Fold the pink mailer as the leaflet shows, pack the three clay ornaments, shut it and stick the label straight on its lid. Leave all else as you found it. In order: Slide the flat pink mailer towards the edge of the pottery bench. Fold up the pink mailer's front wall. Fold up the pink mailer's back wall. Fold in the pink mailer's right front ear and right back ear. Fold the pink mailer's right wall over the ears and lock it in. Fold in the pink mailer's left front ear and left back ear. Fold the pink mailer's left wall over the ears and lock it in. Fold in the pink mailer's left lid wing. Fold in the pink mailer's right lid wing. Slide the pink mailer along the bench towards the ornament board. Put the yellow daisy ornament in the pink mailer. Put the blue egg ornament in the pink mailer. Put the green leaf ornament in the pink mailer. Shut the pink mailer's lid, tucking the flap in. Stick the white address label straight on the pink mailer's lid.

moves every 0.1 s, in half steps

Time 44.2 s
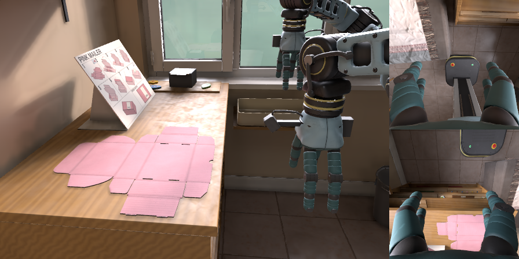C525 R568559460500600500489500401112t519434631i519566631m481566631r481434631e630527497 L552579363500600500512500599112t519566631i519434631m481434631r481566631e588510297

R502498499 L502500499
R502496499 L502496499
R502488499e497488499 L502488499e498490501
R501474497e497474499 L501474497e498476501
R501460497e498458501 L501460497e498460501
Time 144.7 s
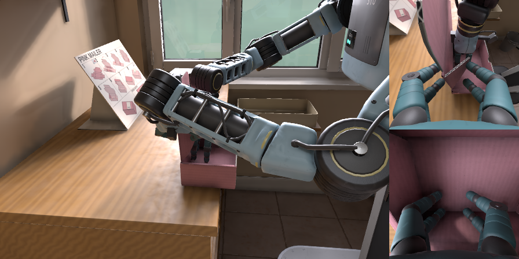C525 R504607443492600501485500401042t518471632i519529631m481526631r481474631e558547499 L493575413513564576599500483039t519529632i519474631m481474631r481525631e551552334

Rt500495501 L501502457
Rt500496501i500504501 L499500439
Ri500503501 L497500427t500499500
Rt500497501 L496500423t499500500
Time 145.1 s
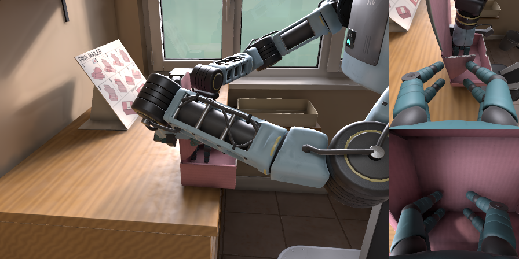C525 R504607443492600501486500401042t518471631i519530631m481526631r481474631e558547500 L493575405513564576599500483038t519528631i519474631m481474631r481525631e553551330

Ri500502501 L509502435t499499500
Rt500498501i500501501 L533508452t499498500
L555510470
Rt500499501i500500501 L567514479498502500500
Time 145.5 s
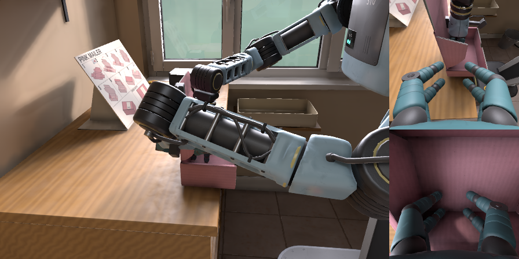C525 R504607443492600501486500401042t519471631i519529631m481526631r481474631e558547500 L496576396513564576599500483036t518526631i519474631m481474631r481525631e558551324

R503506503i500499501 L568512485491516508500
R507486503t500500501 L565512488482538522500
R520460500498502502500i500498501 L562510495475558534500
R542434495498504500500t500501500i500497500 L563508499470570541500
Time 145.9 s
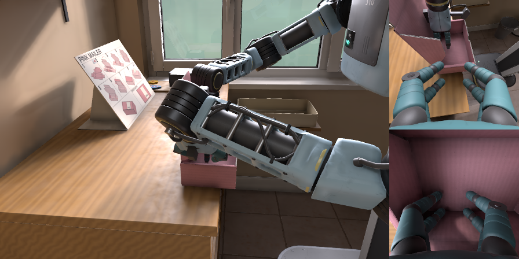C525 R505606443492600501485500401041t518471632i519529632m481526631r481474631e559547501 L506578394517570569595507469036t518526631i519474631m481474631r481525631e563550318

R557416500489518494500t500502499 L564508505468574544500
R563412515476538485500t500503499i500498499 L566510511468576544500
R560416540466558477500t500502499 L560516524468576544500
R553424568459570470500 L552522540466576544500
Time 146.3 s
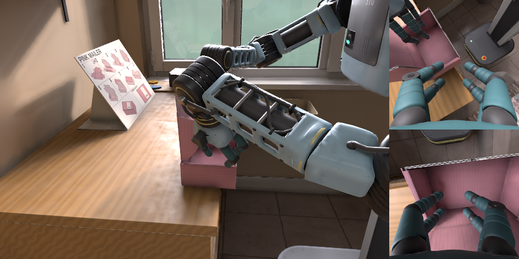C525 R513593444496600493470492405036t518474631i519526632m481526631r481474631e562547508 L516580395522585548572519433036t518526631i519474631m481474631r481525631e560548319

R547432594456574466500 L538524555466576544500
R540440612454576467500 L525526568466576544500
R530448622456576466500 L512526575469574546500
R517454629456576466500 L501528580469574546500
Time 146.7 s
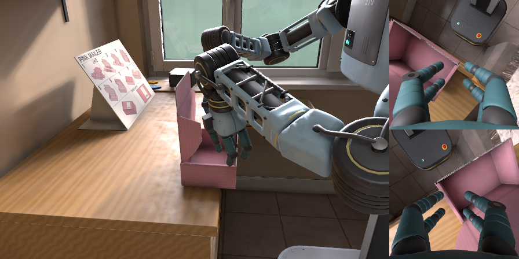C525 R520583458505595469434480428035t518474631i519526631m481526631r481474631e574547523 L520585403515596524534517408036t518526631i519474631m481474631r481525631e553549328

R496460626456576464500 L493528581469574546500
R470466619454576467500 L488530580469574546500
R444474600454576467500 L481530576473562538500
R423482582454576467500 L475534567481544527500
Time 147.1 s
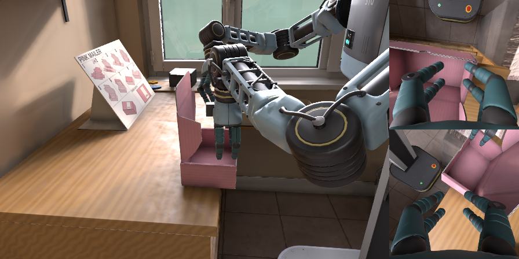C525 R517577476504584445408482465035t518474631i519526631m481526631r481474631e585545532 L518590415498600505494505400036t518526631i519474631m481474631r481525631e544549342

R411492560454576469500e488504490 L469538558
R405498543456576468500 L463542549497510507500
R398500530464564475500 L460546541
R394498519476544483500 L456548532
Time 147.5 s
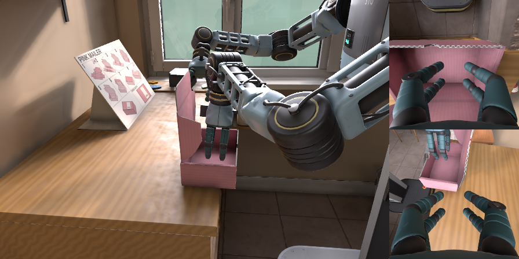C525 R502576484492569428400495506036t518474631i519526631m481526631r481474631e583546530 L513596424492600500483499402036t518526631i519474631m481474631r481525631e542549352

R410496509488524490500 L452550525
L449552519
L456548514
R493498495 L471540506
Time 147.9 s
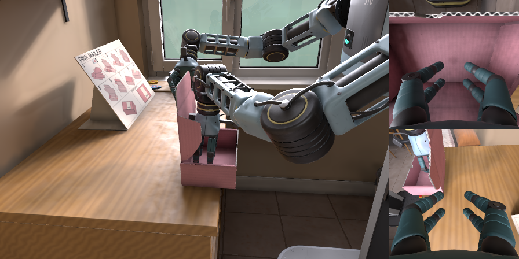C525 R491576486488565425401501517036t518474631i519526631m481526631r481474631e575545525 L505604428492600500482499402036t518526631i519474631m481474631r481525631e541549358

L482532504
L489528498
L494522499
hold
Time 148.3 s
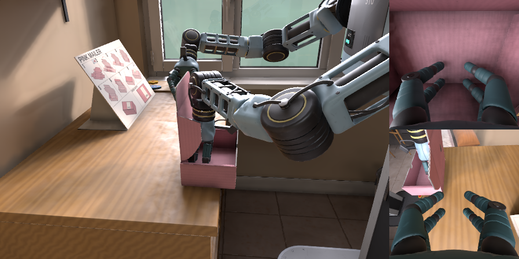C525 R491576485487565425401500517036t518474631i519526631m481526631r481474631e574545525 L503607429492600501483500402035t518526630i519475630m481474631r481525631e541550360

Lt500501501
Li500499501
hold
Lt500501501
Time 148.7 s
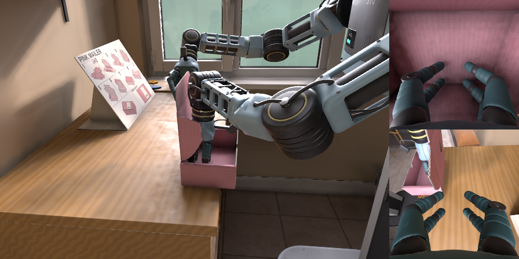C525 R491576485487565425401500517036t518474631i519526631m481526631r481474631e574545524 L503607429492600501482500402035t519526630i519475630m481474631r481525631e541550360

hold
Li500498501
Li500498502
Lt500501502
R497500497 Li500497502
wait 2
R500500498
hold
Li500496502
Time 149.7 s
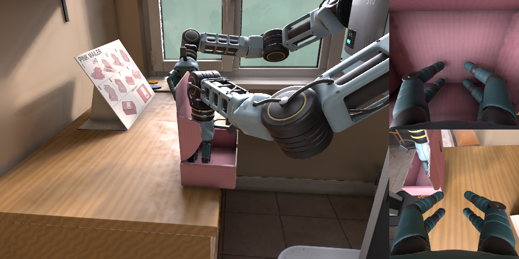C525 R491576485487565425401500517036t518474631i519526631m481526631r481474631e574545524 L503607429493600501482499402035t519526631i519475631m481474631r481525631e541550360

R499498494
R495498475
R492500453
R492500434 Lt500502500
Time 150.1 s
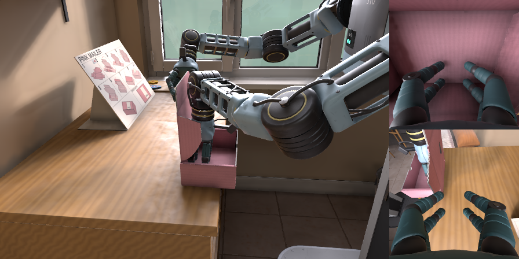C525 R490576481487565425401500517036t518474631i519526631m481526631r481474631e573545523 L503607429493600501482499402035t519526632i519475631m481474631r481525631e541550360

R501500430500498500500 Li500495501
R528500447
R554500464
R564500474 Lt499502501
